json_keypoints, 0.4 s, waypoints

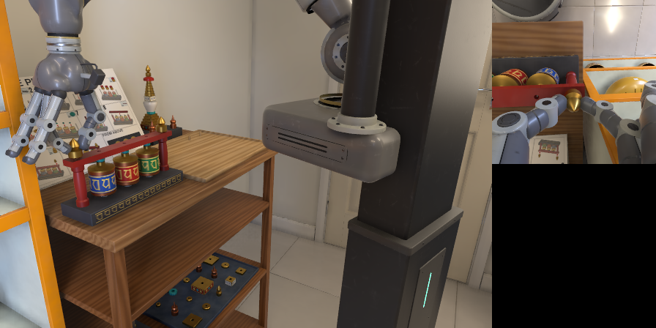R 400 455 175, -1 5 -100, -25 97 5, 16, tips 0 -21 176, 30 102 174, 0 18 178, -30 102 174. Base. Camera -381 669 396, 71 -62 -34, -65 -76 2
{"arm": {"points": [400.7, 448.9, 294.6, 404.3, 437.3, 173.9, 395.2, 471.9, 175.6], "thumb": [0.0, -21.4, 175.5], "index": [30.3, 102.2, 173.8], "middle": [0.0, 17.7, 177.5], "ring": [-30.3, 102.4, 173.7]}, "base": [0.0, 0.0, 0.000]}

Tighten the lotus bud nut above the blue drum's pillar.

{"arm": {"points": [401.8, 449.6, 294.5, 408.1, 440.1, 173.8, 390.9, 469.3, 175.4], "thumb": [0.0, -22.5, 175.5], "index": [30.3, 104.2, 172.8], "middle": [0.0, 18.7, 177.6], "ring": [-30.3, 104.4, 172.7]}}
